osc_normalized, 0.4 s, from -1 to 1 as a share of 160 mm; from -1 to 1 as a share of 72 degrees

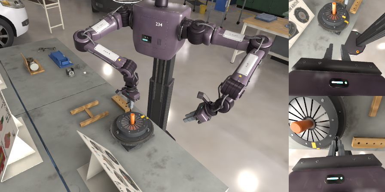R 307 -32 137, 0 0 -100, -29 -96 0, 6. L 359 326 252, 0 -67 -74, -100 0 0, 24. Base. Camera 1138 446 951, -72 -34 -61, -46 89 5

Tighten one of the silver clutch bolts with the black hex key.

[-0.002, -0.003, 0.000, -0.001, 0.003, -0.658, 0.99, 0.000, 0.000, 0.000, 0.000, 0.000, 0.000, 0.57, 0.000, 0.000, 0.000]
